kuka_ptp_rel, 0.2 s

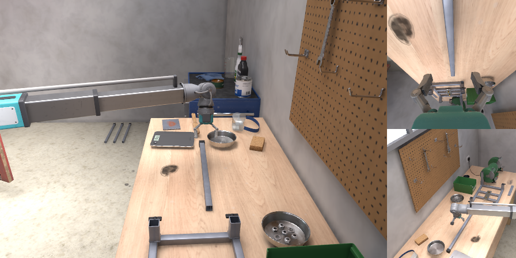R joints -18 212 301 -18 -96 107, 997 236 165, 0 -33 -94, 100 0 0, 70. Torso joints 730. Camera 911 -878 728, 3 91 -42, 100 -3 0

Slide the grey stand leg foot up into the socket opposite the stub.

SET_torso({t1 -19.9})
